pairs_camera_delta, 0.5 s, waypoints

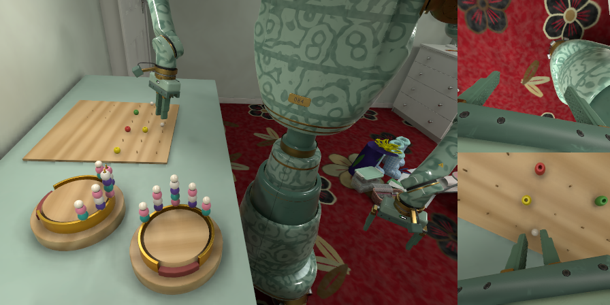R -222 -129 857, -21 86 47, -66 -48 57, 23. L 489 256 798, -7 81 58, -85 -36 40, 110. Base. Camera 1282, 8 -81 -57

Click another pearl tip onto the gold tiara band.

R: position x=-4 y=+27 z=+20 rotation rx=+0.5 ry=+0.2 rz=-0.1 | L: position x=+0 y=+0 z=+0 | base forward=+0 left=+0 turn_left=+0.0
